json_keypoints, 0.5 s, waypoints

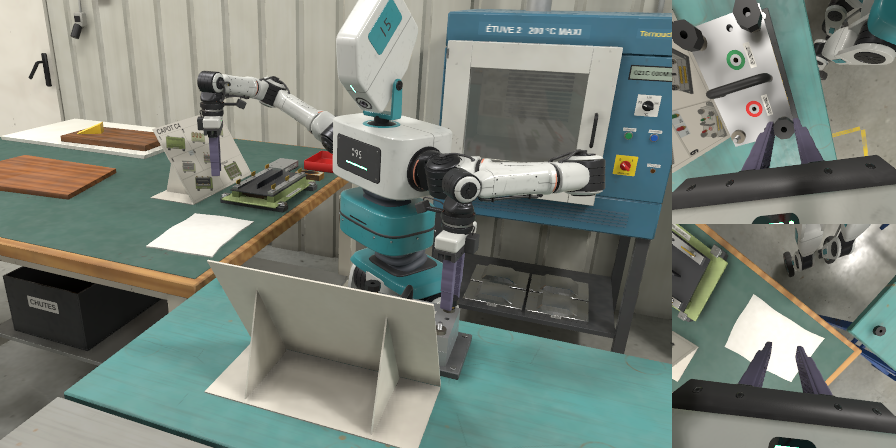R 400 -380 1123, 0 0 -100, 43 90 0, 45. L 198 442 1010, 0 0 -100, -89 -46 0, 34. Base. Camera 1010 1246 1622, -50 -78 -37, -84 54 1
{"right": {"points": [399.3, -380.3, 1242.7, 385.5, -409.3, 1122.7, 413.5, -351.2, 1122.8]}, "left": {"points": [198.0, 441.7, 1129.7, 174.1, 429.2, 1009.6, 222.3, 454.4, 1009.8]}, "base": [0.0, 0.0, 0.000]}

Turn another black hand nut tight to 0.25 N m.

{"right": {"points": [399.1, -380.6, 1242.5, 385.4, -409.3, 1122.4, 413.4, -351.2, 1122.6]}, "left": {"points": [198.1, 442.0, 1129.8, 181.3, 454.5, 1009.7, 215.3, 429.2, 1009.8]}}
